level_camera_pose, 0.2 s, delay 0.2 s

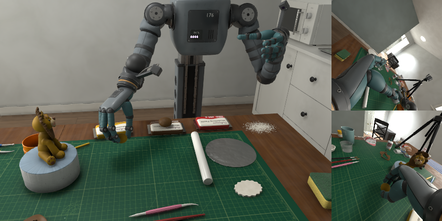R -122 394 631, 13 94 -31, -68 -15 -72, 25, tips 15 24 124, 21 63 126, 4 64 125, -12 57 122, -28 59 109. L 255 161 780, -94 -1 -35, -35 -2 94, 96, tips 15 12 123, 21 -106 124, 4 -106 125, -13 -107 122, -28 -104 102. Camera 478, 0 44 90, 100 -1 0
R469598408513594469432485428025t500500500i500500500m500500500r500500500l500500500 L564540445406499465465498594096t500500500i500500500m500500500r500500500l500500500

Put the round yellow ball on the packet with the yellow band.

R461599430510595470430485430010t500503499i500498500m500498499r500501500
